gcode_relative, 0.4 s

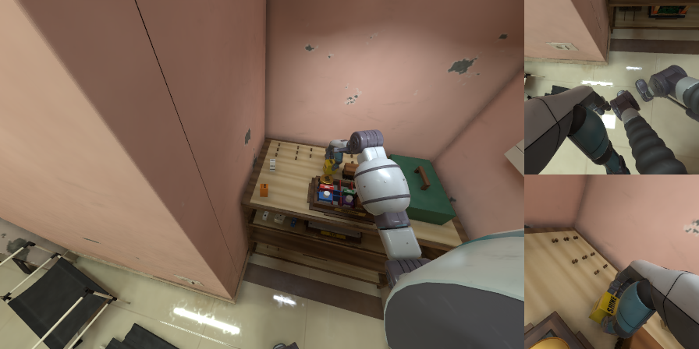R 651 -578 834, 1 1 -100, 95 -30 1, 44, tips 21 26 153, 33 91 155, 9 90 155. L 74 144 673, -78 -5 -63, -63 -3 78, 119, tips 21 14 152, 30 -130 154, 6 -130 154. Base. Camera 169 -28 1476, 62 -24 -75, -36 -93 0

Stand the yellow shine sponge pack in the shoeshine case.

T1 G91 G1 X0.0 Y0.0 Z0.0 A0.0 B0.0 C0.0 S38.1
T1 M100 (thumb) 0.1 -1.9 0.0
T1 M100 (index) 0.0 -4.0 0.0
T1 M100 (middle) 0.0 -3.8 0.0
